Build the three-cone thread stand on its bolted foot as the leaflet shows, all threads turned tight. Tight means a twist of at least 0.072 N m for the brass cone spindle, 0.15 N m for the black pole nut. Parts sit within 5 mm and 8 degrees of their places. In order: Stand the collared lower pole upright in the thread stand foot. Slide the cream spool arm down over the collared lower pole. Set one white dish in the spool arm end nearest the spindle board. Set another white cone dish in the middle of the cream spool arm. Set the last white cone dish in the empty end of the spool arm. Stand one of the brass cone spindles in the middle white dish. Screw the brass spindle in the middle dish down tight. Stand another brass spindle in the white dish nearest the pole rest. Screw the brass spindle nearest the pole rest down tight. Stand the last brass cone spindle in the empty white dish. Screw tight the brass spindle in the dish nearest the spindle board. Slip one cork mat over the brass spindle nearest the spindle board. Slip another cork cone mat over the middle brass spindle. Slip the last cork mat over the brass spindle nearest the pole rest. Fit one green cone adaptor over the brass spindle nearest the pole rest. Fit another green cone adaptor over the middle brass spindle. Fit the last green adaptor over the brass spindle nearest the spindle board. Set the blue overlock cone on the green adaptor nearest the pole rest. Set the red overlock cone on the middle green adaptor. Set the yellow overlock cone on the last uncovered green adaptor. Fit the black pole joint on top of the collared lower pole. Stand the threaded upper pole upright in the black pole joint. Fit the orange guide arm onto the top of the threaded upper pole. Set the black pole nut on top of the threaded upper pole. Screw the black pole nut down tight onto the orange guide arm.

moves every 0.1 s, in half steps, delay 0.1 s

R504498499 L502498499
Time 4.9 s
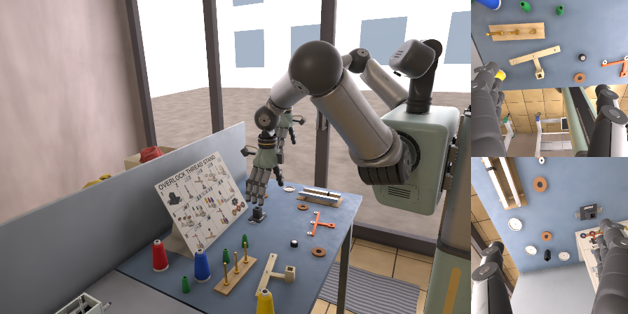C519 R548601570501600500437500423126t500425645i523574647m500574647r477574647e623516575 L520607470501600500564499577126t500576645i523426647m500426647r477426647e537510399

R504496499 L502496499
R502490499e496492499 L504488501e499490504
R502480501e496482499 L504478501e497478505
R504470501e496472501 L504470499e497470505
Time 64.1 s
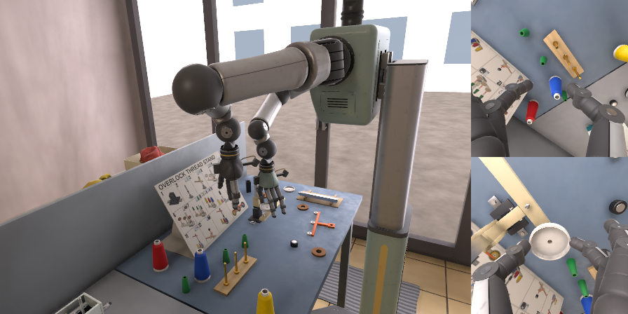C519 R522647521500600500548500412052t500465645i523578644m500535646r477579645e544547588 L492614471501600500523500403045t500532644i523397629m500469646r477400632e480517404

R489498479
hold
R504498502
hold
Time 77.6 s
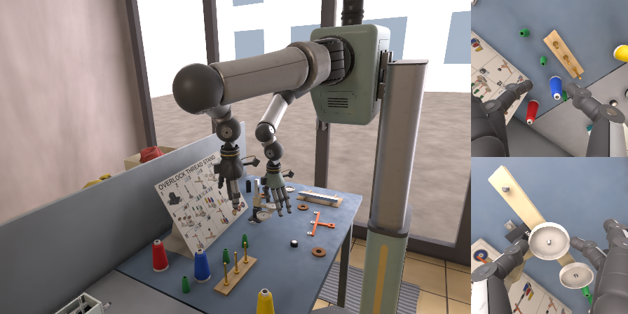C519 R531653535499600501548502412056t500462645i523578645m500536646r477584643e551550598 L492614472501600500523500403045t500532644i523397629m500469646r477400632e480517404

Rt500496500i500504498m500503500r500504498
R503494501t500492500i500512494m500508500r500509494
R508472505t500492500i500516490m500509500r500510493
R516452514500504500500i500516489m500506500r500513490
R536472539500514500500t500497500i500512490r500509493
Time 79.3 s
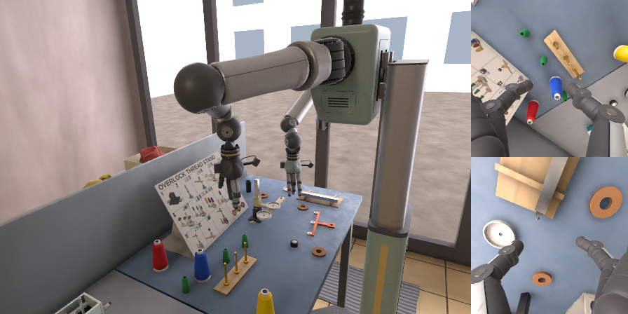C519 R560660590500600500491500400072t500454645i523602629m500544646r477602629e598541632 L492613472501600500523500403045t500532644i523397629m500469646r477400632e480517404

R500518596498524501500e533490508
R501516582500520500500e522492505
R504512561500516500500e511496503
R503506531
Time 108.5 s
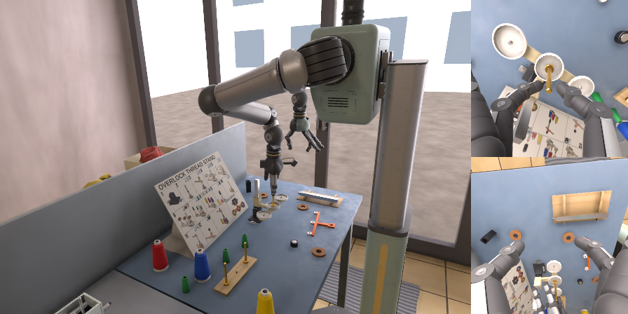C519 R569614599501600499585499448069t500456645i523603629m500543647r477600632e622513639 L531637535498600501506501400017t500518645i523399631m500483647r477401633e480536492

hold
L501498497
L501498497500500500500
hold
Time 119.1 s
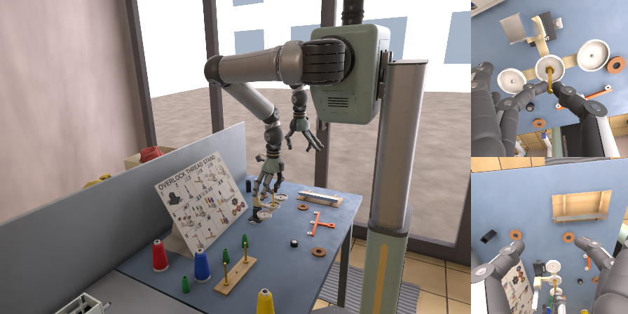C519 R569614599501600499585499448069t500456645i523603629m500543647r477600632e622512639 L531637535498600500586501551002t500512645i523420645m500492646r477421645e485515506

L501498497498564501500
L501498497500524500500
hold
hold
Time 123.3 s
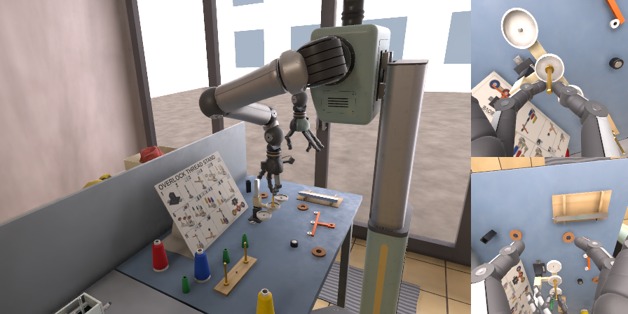C519 R569614599501600499585499448069t500456645i523603629m500543647r477600632e622513639 L532637535498600500531501405006t500512645i523398629m500489647r477398629e481538491

Lt500498499m500501499
Lt500495497i500502502m500508496r500502502
L501498497501506502500t500490495i500504504m500515493r500506505
L502498499498544501500t500487494i500506505m500519491e498480513
L502498499498586501500i500506505r500506505
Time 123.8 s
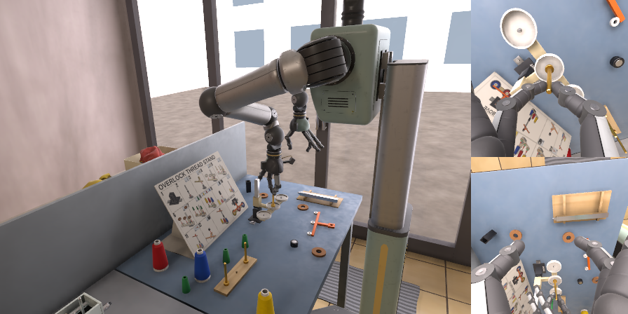C519 R569614599501600499585499448069t500456645i523603629m500543647r477600632e622513639 L532637535498600501525501403003t500511645i523399631m500490646r477401632e481538491

L502498499498604501500i500506505m500519491r500506505
L502498496497608499500i500506505m500518491r500507505
L502498496497610499500t500487494i500507505r500507505e503466520
L503498498498608501500i500506504r500506504
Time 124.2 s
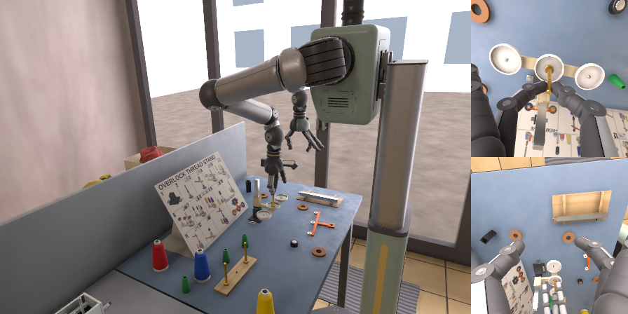C519 R569614599501600499585499448069t500456645i523603629m500543647r477600632e622513639 L532637535498600500450499413002t500511645i523406637m500491646r477408638e481533495

L503498498498606501500r500506504
L503496498498606501500i500504503e505468520
L503496498498608501500
L503498498496610500500
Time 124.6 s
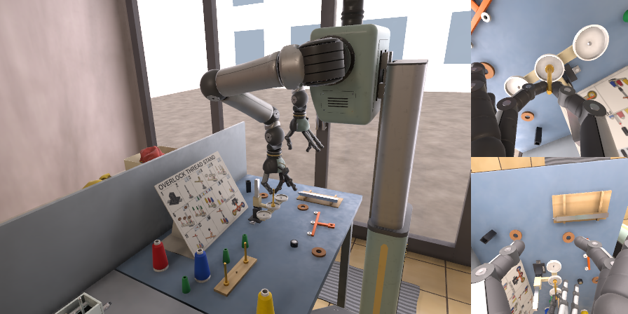C519 R569614599501600499585499448069t500456645i523603629m500543647r477600632e622513639 L532637535498600501403498476002t500511645i523412641m500491646r477414642e482525500

L503498498496610500500i500499499e510464524
L503496498498608501500
L502496496498608501500
L502498496498606501500e505484509
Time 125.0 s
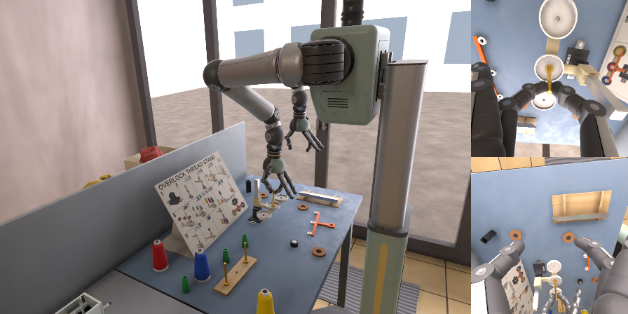C519 R569614599501600499585499448069t500456645i523603629m500543647r477600632e622513639 L532638535498600500416498555002t500511645i523415643m500491646r477415642e484518505

L501498497498608501500e503488505
L501498497498610501500e499500498
L501496497498608501500e498502497
L501496497497608502500e498506497
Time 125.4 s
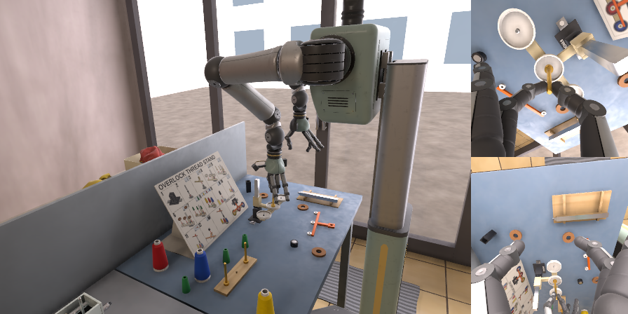C519 R569614599501600499585499448069t500456645i523603629m500543647r477600632e622513639 L532638535498600501482499598002t500511645i523416643m500491646r477415642e485516506

L501498497497608502500
L501498497498608501500e500496500
L500496500498608501500e500496500
L499498498498608501500e498502497
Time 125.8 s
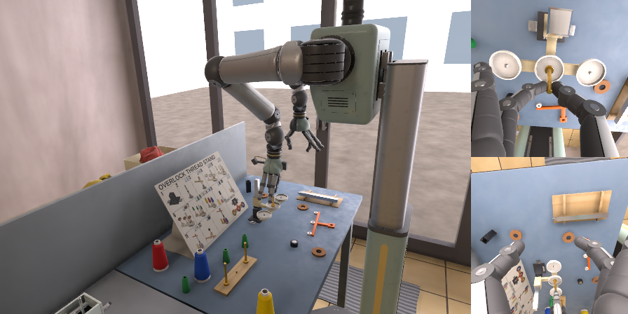C519 R569614599501600499585499448069t500456645i523603629m500543647r477600632e622513639 L532638535498600501559501580002t500511645i523416643m500491646r477415642e485516506

L499498498498608501500e497506495
L501498497498602501500e498504497
L501498497498564501500
hold
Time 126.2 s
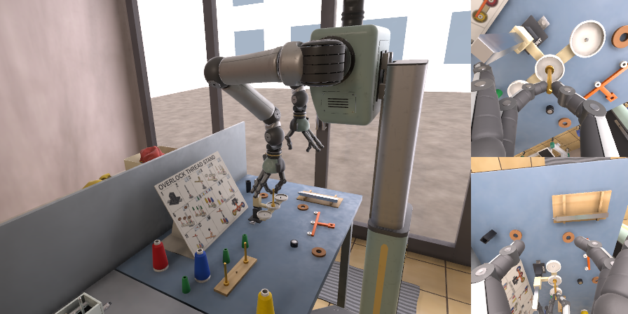C519 R569614599501600500585499448069t500456645i523603629m500543647r477600632e622513639 L532638535498600501598502518002t500510645i523416643m500491646r477415642e485516506

hold
hold
L501498497500500500500t500490496i500496498m500514494
Lt500497499i500499499m500505499
Lt500501500i500501500m500499500
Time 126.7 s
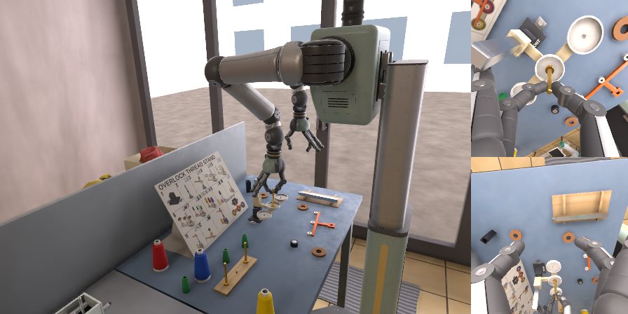C519 R569614599501600499585499448069t500456645i523603629m500543647r477600632e622513639 L532638535498600500599502514002t500511645i523415643m500491646r477415642e485516506

L501496497500492500500i500501501
L501498497502454499500i500503502
L501498497502414499500t500501499m500500499
L500498496503396501500t500504499i500497498m500498499r500497498
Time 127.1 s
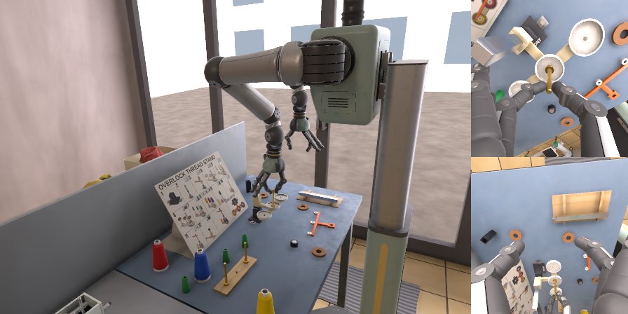C519 R569614599501600499585499448069t500456645i523603629m500543647r477600632e622513639 L532637535498600500596502528006t500512645i523416643m500488647r477415642e484517505

L501500494503392501500t500506500i500490494m500494500r500492495
L502500496504392500500r500488491
L502500496503392498500i500490493m500497500r500488491
L501500494502390499500i500492494e493526481
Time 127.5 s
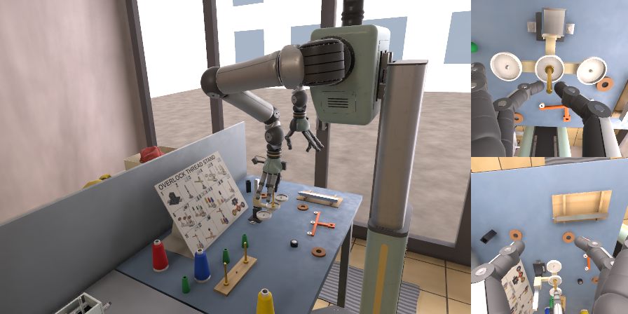C519 R569614599501600499585499448069t500456645i523603629m500543647r477600632e622513639 L532637535498600501547501588015t500517645i523410639m500484646r477408638e482524500

L500500496503392501500i500492494r500492494
L501498497503392501500i500493494m500500501r500493494
L502498496502392499500i500495495r500496496
L502500496502392499500r500497498
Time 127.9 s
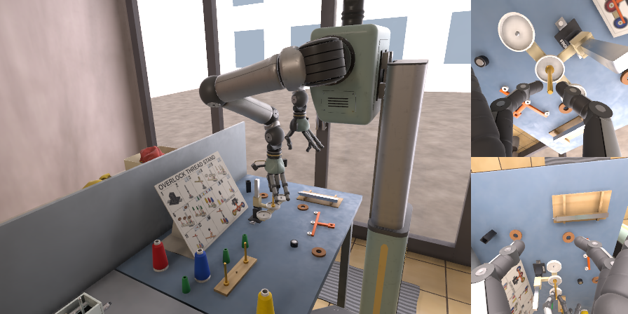C519 R569614599501600499585499448069t500456645i523603629m500543647r477600632e622513639 L532637535498600500468499595017t500518645i523401632m500483646r477400632e481531496

L501500497503392501500i500496496
L502498499503392501500i500496496e500502500
L502498499504392500500i500496496e499494503
L500498500503392501500r500499499e499496503
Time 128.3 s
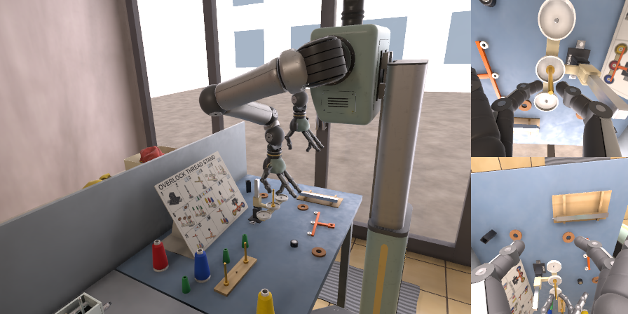C519 R569614599501600500585499448069t500456645i523603629m500543647r477600632e622513639 L532637535498600500409498541017t500518645i523401633m500483647r477398630e481536493

L501500497502392499500e500500500
L499498498503392501500e498502497
L501498497504392500500i500496496e500498500
L501498497504392500500
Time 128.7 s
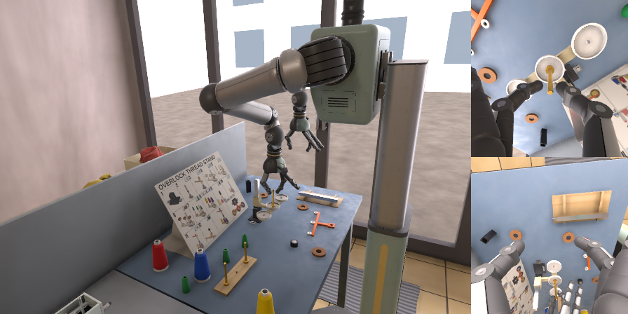C519 R569614599501600499585499448069t500456645i523603629m500543647r477600632e622513639 L532637535498600500407498462017t500518645i523402633m500483647r477399630e481536493

L501498497502392499500e499496503
L501500497502392499500e499496503
L499500498503392501500i500496496e499496503
L501500497504392500500e499500498
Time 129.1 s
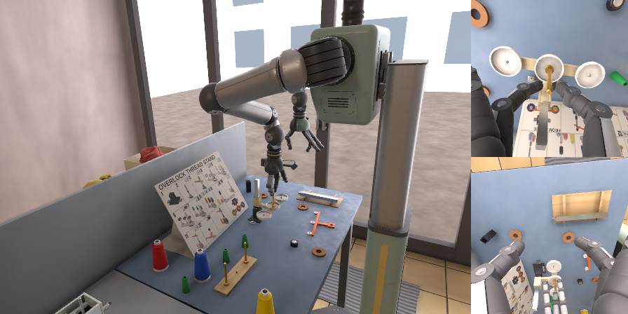C519 R569614599501600499585499448069t500456645i523603629m500543647r477600632e622513639 L532637535498600500464500407017t500518645i523402633m500483647r477399630e481536493

L501498497504398500500
L500498496502438499500
L500498496500478500500i500496496
hold
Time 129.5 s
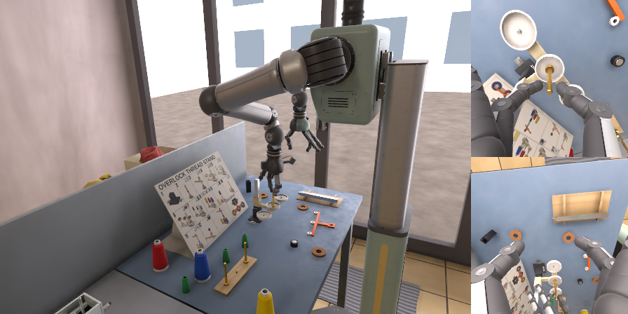C519 R569614599501600499585499448069t500456645i523603629m500543647r477600632e622513639 L532637535498600501530501405017t500518645i523402634m500483647r477399630e481537492

hold
Lt500498500i500495495m500503500
L500500500t500494500m500506500
hold
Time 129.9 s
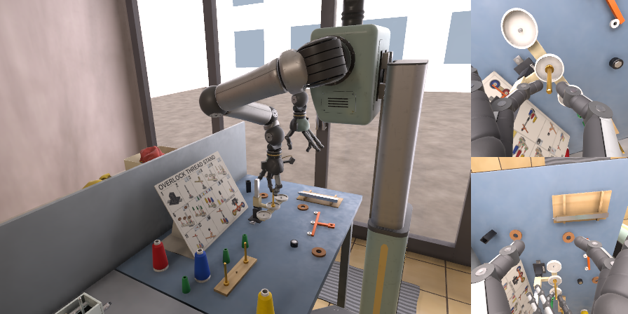C519 R569614599501600499585499448069t500456645i523603629m500543647r477600632e622513639 L532637535498600500531501405016t500518645i523403634m500484647r477399630e481537492

Lt500494500m500506500
Lt500494500m500506500
Lt500500499m500506500
L501498497t500497498m500505497r500499499
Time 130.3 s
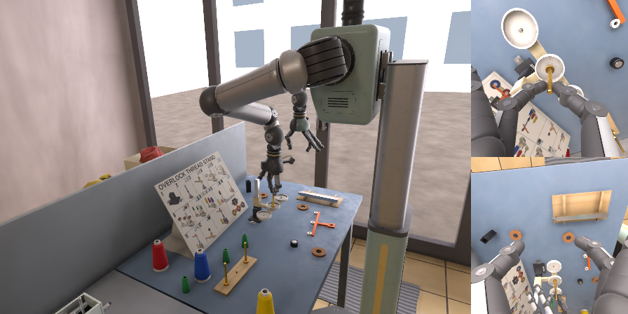C519 R569614599501600499585499448069t500456645i523603629m500543647r477600632e622513639 L532637535498600500531501405005t500513646i523402633m500490648r477399630e481537492

L501498497500506500500t500492496i500498498m500512493r500501501
L501500497500542500500t500486494i500501501m500518490r500504504e500486507
L501498497500582500500t500486494i500504503m500519490r500507506
L502498496498602501500i500505504r500508506
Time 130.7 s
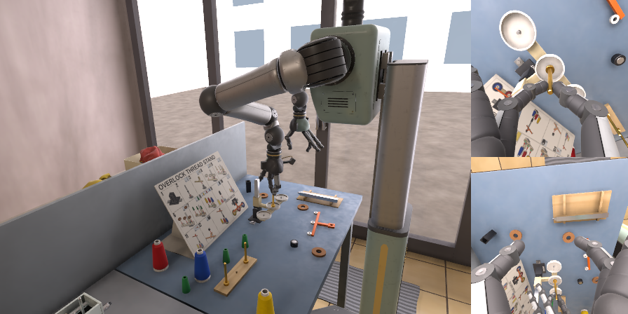C519 R569614599501600499585499448069t500456645i523603629m500543647r477600632e622513639 L532637535498600501519501402003t500512645i523404634m500492646r477400632e481536493

L503498498498604501500i500505504e504470521
L502498499498604501500i500505504r500506504
L502498499497604502500i500503502r500507504
L501496497497604502500e506468522
